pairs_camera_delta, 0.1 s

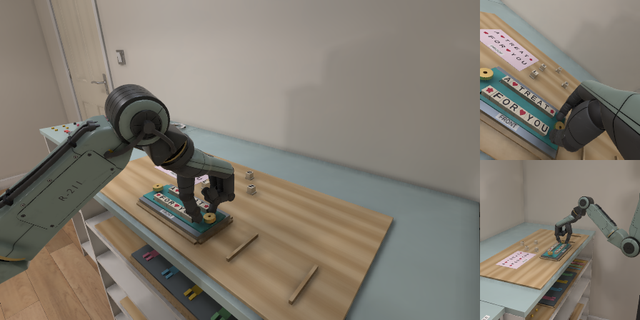R -72 107 533, 1 92 39, 65 -31 69, 10, tips 20 35 149, 21 76 150, 8 53 90, -13 49 80. Base. Camera 1220, -1 -92 -40

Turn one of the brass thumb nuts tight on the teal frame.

position x=+3 y=+5 z=-11 rotation rx=+0.1 ry=+0.1 rz=+0.1 grip=-2 thumb thumb_x=+1 thumb_y=+1 thumb_z=+0 index index_x=+0 index_y=+0 index_z=+0 middle middle_x=+0 middle_y=+0 middle_z=+0 | base forward=+0 left=+0 turn_left=+0.0
